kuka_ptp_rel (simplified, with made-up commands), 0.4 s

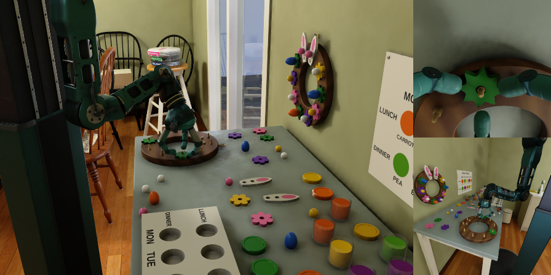R joints -69 -9 114 -40 -99 -103, 233 209 34, 0 1 -100, -96 28 0, 42, tips 0 -32 138, 24 14 136, -24 14 136. Torso joints 788. Base. Camera 710 -783 521, -34 86 -37, 93 36 -2

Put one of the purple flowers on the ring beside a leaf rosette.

PTP_REL {A1 9.35, A2 10.01, A3 -3.56, A4 0.41, A5 -1.62, A6 -8.71}
GRIP(46.7)
SET_thumb({thumb_x 0.0, thumb_y 0.7, thumb_z -1.2})
SET_index({index_x 3.0, index_y 1.5, index_z 0.1})
SET_middle({middle_x -2.9, middle_y 1.5, middle_z -0.1})
